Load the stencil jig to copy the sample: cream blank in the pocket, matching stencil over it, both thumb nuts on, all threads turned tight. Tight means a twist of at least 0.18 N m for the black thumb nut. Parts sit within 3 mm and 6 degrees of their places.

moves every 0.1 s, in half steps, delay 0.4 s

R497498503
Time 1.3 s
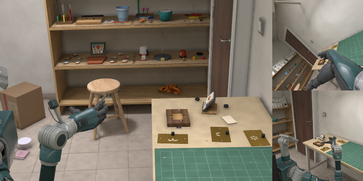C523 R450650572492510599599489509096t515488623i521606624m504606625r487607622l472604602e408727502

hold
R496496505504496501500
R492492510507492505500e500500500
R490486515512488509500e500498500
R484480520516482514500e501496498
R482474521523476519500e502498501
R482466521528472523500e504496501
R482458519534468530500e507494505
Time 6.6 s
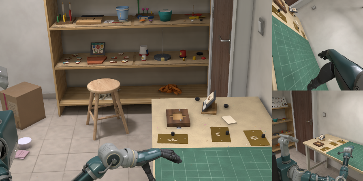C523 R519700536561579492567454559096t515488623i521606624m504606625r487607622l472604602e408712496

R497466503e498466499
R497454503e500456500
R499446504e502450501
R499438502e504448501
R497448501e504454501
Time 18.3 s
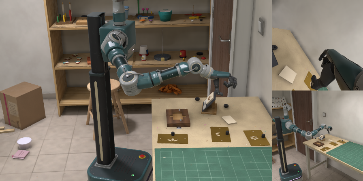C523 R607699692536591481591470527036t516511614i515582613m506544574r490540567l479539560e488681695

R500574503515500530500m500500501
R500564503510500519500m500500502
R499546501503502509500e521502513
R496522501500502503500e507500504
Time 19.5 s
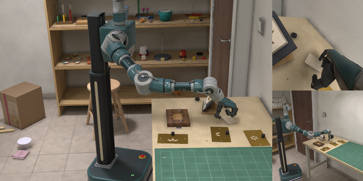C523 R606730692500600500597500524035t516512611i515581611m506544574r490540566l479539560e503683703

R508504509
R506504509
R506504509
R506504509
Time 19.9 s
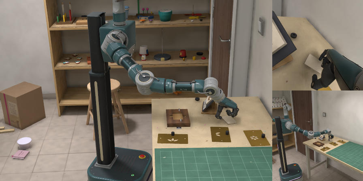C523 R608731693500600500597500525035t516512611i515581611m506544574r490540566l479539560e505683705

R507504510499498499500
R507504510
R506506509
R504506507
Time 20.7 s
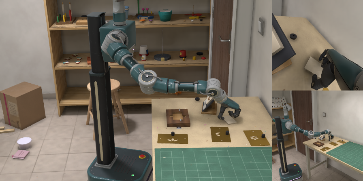C523 R611734695500600500597500526035t516512611i515581611m506544574r490540566l479539560e508684707

R499506504
R497508503
R497498503
hold
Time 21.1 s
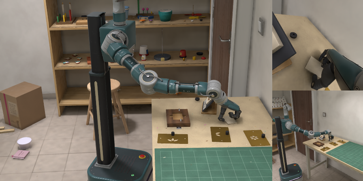C523 R611736695500600500597500526035t516512611i515581611m506544574r490540566l479539560e509684708

Rt499500501
hold
hold
hold
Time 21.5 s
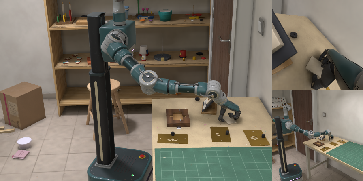C523 R611736696500600500597500526035t515512611i515581611m506544574r490540566l479539560e509685708

R499500501t500501499i500499500
R499502501t500503500i500496500m500500499r500500499l500500499
R499504501t500505499i500495499m500500497r500500497l501500497
hold
R499504504m500500497r500500497
Rm500500497r500500497l500500497
Ri500498499m500500497
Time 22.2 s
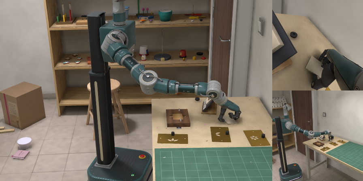C523 R611736695500600500597500526033t515513611i515579611m506544574r490540566l479539559e509685708

Rm500500497r500500497
Rm500500497r500500497l500501498
Rt501503500m500500497
Rr500501498
Rm500501498l500501499
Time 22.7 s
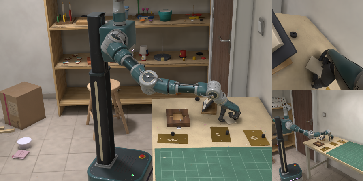C523 R611736695500600500597500525031t515515610i516577610m506544568r490540561l479539555e509685708

hold
Rr499501499l500501499
hold
R499490504r499501499
R497468503
R484444496496502493500
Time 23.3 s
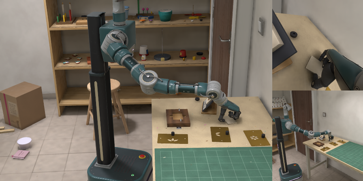C523 R611736695500600500597500525031t515515610i516577610m506545564r490541558l478541552e509685708

R459430484492504483500t500503499r500501500
R431436472488508476500
R413448468485510470500
R400462475483510471500
R391470483486510477500t500502500
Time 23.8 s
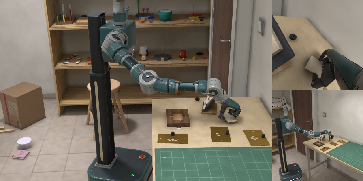C523 R610730695503600498597498525031t516515610i516577610m506545564r490542557l478541552e502684703

R390474496490512484500
R388482506497514494500
R389488518503514503500
R392496527507514507500
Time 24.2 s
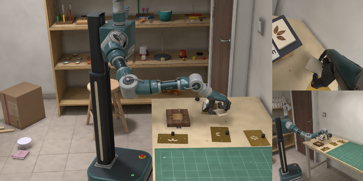C523 R593720688522597486596481520030t516516609i516578610m506545564r490543557l478541552e474682691

R396504540511512514500
R403512547518512521500
R413520554524512527500
R426532556524510530500
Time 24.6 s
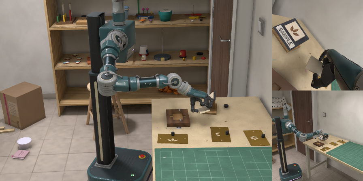C523 R571717689524596482597478511031t515516610i516577610m506545564r490543557l478541552e452670687

R446540547518508524500
R470546529511504514500
R487538513
hold
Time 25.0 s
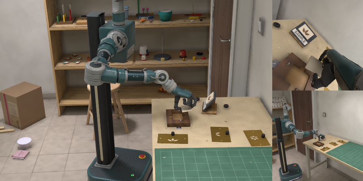C523 R552720699509599493600491501031t515516610i516577610m506545564r490543557l478541552e443659687

hold
hold
hold
hold
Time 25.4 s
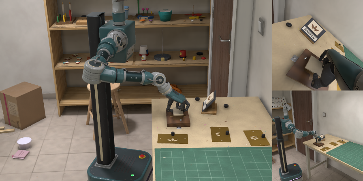C523 R546728704500600500600500498031t515516610i516577610m506545564r490543557l478541552e443660687

Re497512503
hold
Re496520504
R500498503e497528506
Re493534507
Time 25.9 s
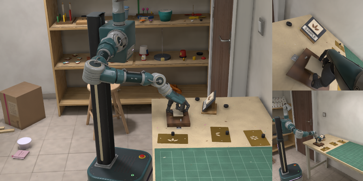C523 R546728704501600500600499498031t515516610i516577610m506545564r490543557l478541552e443661687

Re493540510
R500498503e491554514
Re493566518
Re493576524
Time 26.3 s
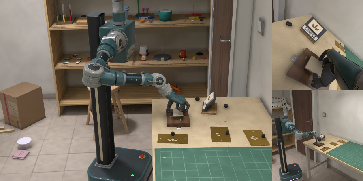C523 R546728704500600500600500498031t515516610i516577610m506545564r490543557l478541552e442666688

Re497584531
Re501590538
Re507588541
Re508562531
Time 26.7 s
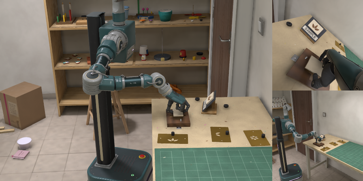C523 R546728704501600500600499498031t515516610i516577610m506545564r490543557l478541552e440679691

hold
R499498501499500501500
hold
hold
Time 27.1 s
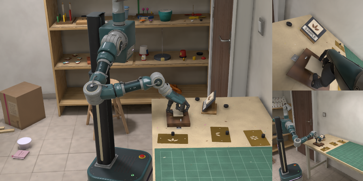C523 R546728704501600500600499498031t515516610i516577610m506545564r490543557l478541552e441695699

hold
R499500501
R499504499
R499508499
R499510499500502500500
R499510499
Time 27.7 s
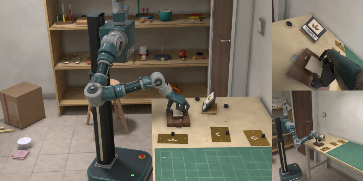C523 R546728704500600500600500498031t515516610i516577610m506545564r490543557l478541552e441695699

R499510499
R499510499500500503500
R499510501
R499508501500500506500
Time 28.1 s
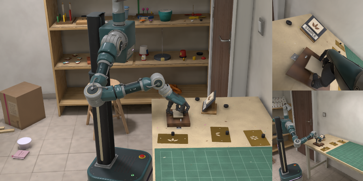C523 R546730703500600500600500497031t515516610i516577610m506545564r490543557l478541552e441696699

R499508501498500507500
R499506501498500507500
R500504503
R499498501501500499500
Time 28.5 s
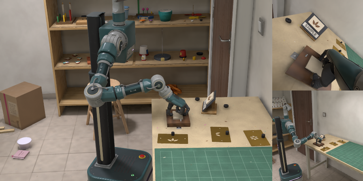C523 R546732703498600500600502497031t515516610i516577610m506545564r490543557l478541552e441696699

R499498501500500497500t500503499
hold
hold
hold
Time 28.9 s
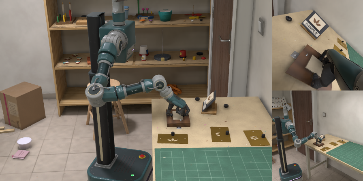C523 R546733703495600499600505497031t515515610i516577610m506545564r490543557l478541552e442696699

hold
R499500504t500501500i500499500
Rt500501500i500499500
Rt500499501i500501501
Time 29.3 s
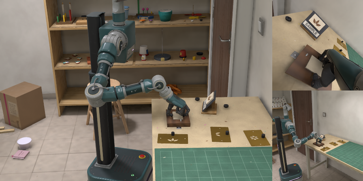C523 R546733703496600499600504497030t515516609i516577610m506545564r490543557l478541552e442696699

Rt500499502i500502503
Rt499498504i500503505
R500500503
Rt500498503i500503503
Ri500503502
R499492501t500498501i500504502
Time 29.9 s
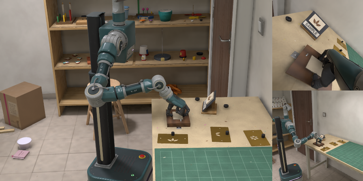C523 R546733703497600499600503497032t515515611i515578612m506545564r490543557l478541552e442696699

R499468501i500505502
R499448496497494497500t501503493i500505500m500499510r500498509l501498507
R496440487492482489500t502510492
R490450479488474481500t502510493
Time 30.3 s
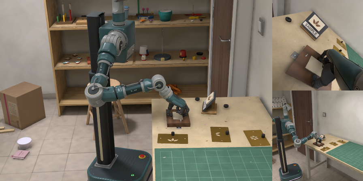C523 R546732703497600499600503497034t515514614i515579615m506545564r490543557l478541552e442696699

R489464474488468479500t499499500i500497498m500500502r500500502l500500502
R488478473486466480500t500498500i500498498m500500501l500500501
R489484469485466481500t500501499i501493492
R489488469485466484500i501490493
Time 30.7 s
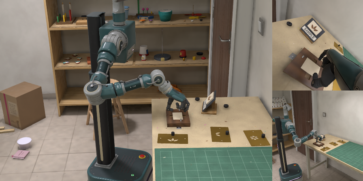C523 R545722700503600495600497507028t517521607i515584616m506544574r490540566l479539559e439691697

R491488467485464487500i501490495
R489492466482462490500t500502500i500498499
R491492465482462493500i500497500
R491494465485460496500t499497500i500499500
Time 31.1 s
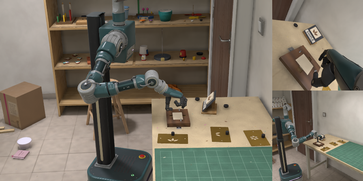C523 R544718693518598487594486531024t517521606i516576609m506544575r490541566l479539560e433690698

R489494463486460497500t500498500i501496499m500500498r500500499l500500499
R489496463484460498500t501500500i500499500m500500499r500499500l501500500
R489498463484462498500t500502500i500499500
R489500463484460498500t500504499i500497499m500500498r500500498l500500498
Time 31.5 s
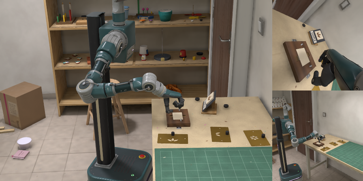C523 R542717686527595482582487556020t517522606i517571608m506544575r490541566l479539560e433689698

R489504463486460500500t499500500i500500501m500500501r500501500l499500500
R489504460487460498500t500501500i500501500l500500501
R489506460489460497500r500500501
R489510460492460494500i500501500
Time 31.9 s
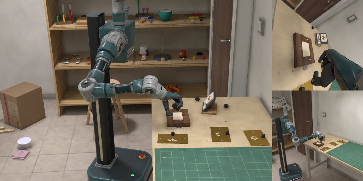C523 R540716678533592481563493577019t517523606i517569607m506544573r490540566l479539559e437687695

R489512460492460491500
R488516462493460490500
R489520463494462489500
R490528470497468489500
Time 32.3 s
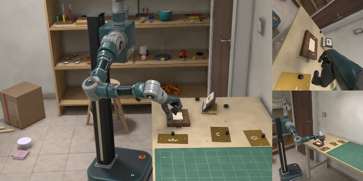C523 R539718670540590485540498592018t517524606i517570607m506544574r490540566l479539560e443684693

R493538482497478491500
R494536491
R497522500497496500500
hold
